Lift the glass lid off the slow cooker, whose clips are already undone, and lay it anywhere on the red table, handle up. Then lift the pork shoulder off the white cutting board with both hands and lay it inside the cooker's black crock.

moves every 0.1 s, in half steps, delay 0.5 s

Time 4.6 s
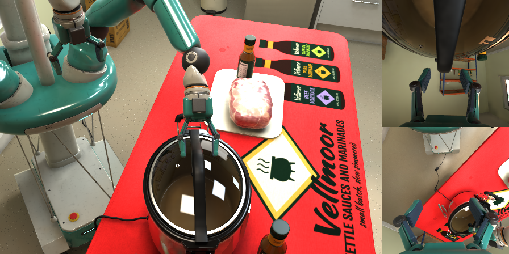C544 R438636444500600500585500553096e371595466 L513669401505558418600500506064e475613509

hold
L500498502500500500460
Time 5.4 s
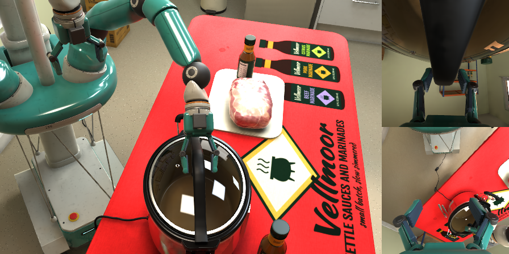C544 R438636444500600500585500553096e371595466 L513674395504558419600500506051e476620502

L504498501500498500500
hold
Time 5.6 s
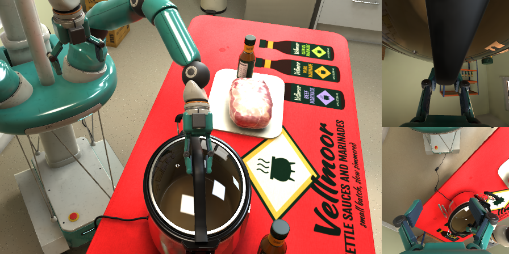C544 R438636445500600500585500553096e371595466 L512673395504558418600500505031e476620502

hold
L504488501
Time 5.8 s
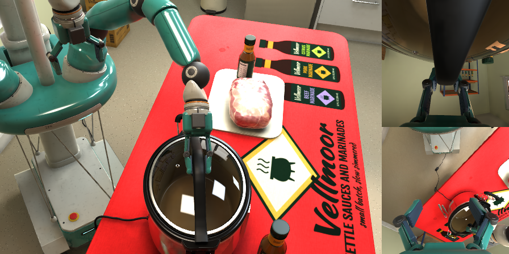C544 R438636445500600500585500553096e371595466 L512673395504557418600500505030e476620502

L507476503
L514450507
L524428515
L550432532497490497500
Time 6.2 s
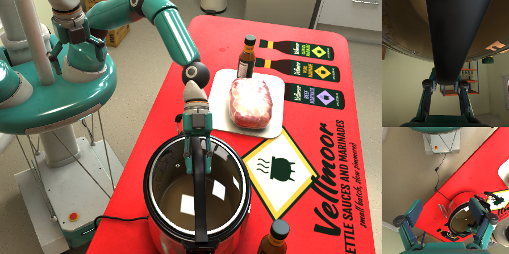C544 R438636445500600500585500553096e371595466 L512673395504557418600500505030e476620502

L573452549498482498500
L588472556498476500500
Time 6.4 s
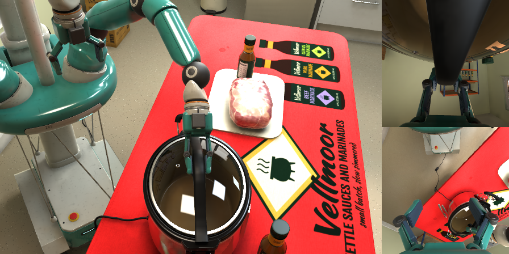C544 R438636445500600500585500553096e371595466 L513673395504558418600501505030e476620503

L595484557500472500500
L595492557500470498500
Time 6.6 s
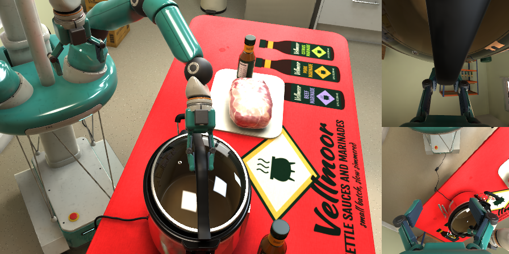C544 R438636444499600500585500553096e371595466 L515669395504558419600501505030e476619503

L597490556498470498500
L595490559498470500500
